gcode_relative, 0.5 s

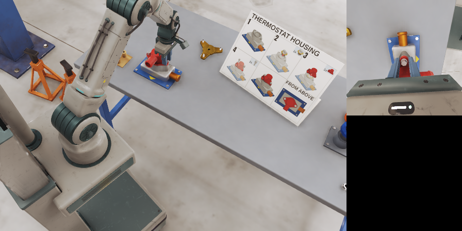R 550 130 112, 0 1 -100, -97 -24 -1, 22. Base. Camera -93 -567 1144, 38 38 -84, 73 -68 2

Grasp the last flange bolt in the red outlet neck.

G91 G1 X0.1 Y-0.6 Z0.0 A0.0 B0.0 C1.7 S0.0
